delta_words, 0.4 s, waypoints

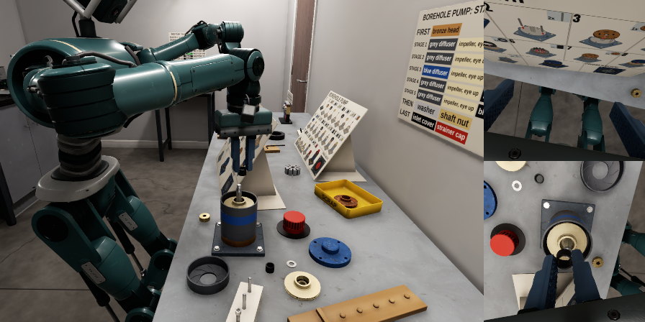R 5 246 593, 0 100 0, -95 0 -32, 18. L -33 177 952, 0 100 0, 1 0 -100, 110. Base. Camera 457, 1 37 93, 100 -1 0

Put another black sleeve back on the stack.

R left 6 down 20 away 16 ccw 5 close 5 L right 0 B500500500
